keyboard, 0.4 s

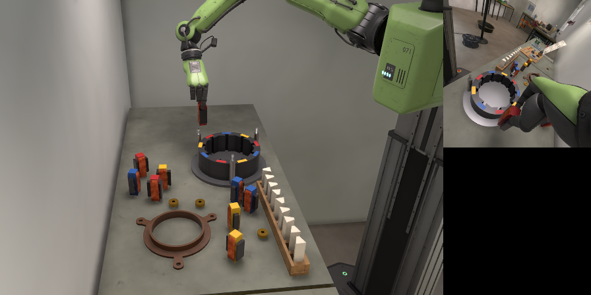R -54 544 1211, 3 100 9, 21 8 -97, 6, tips 14 32 124, 15 62 125, 7 45 62, -10 43 56. Base. Camera 725, 1 50 86, 100 -2 0

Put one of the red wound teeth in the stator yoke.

> d21 s19 k2 q15 x6
